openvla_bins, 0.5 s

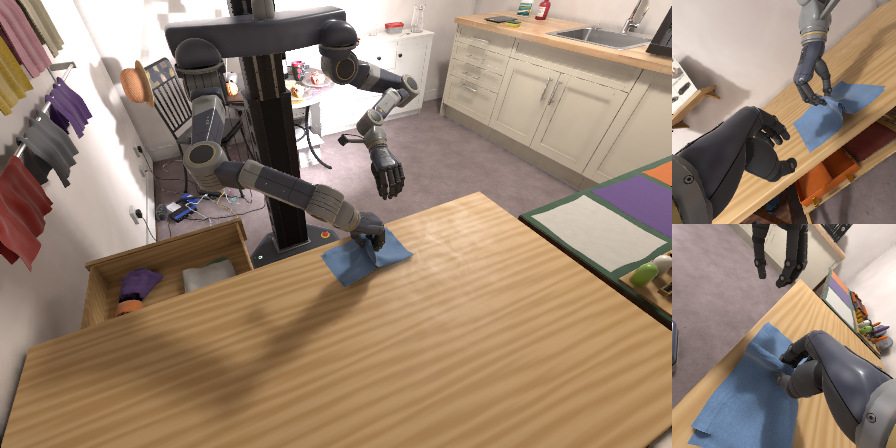R 80 53 864, 6 72 69, 86 -39 33, 0, tips 16 41 122, 21 56 125, 4 57 124, -13 53 122, -27 55 110. L 146 -93 956, 13 94 30, -22 -27 94, 30, tips 14 -24 125, 21 -69 125, 4 -70 126, -13 -70 122, -28 -71 109. Base. Camera 1449, -3 -74 -67

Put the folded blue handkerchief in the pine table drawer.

125 104 107 129 133 130 0 128 128 128 128 128 128 128 128 128 128 128 128 128 128 128 128 128 128 128 128 128 79 128 128 128 128 128 128 128 128 128 128 128 128 128 128 128 128 128 128
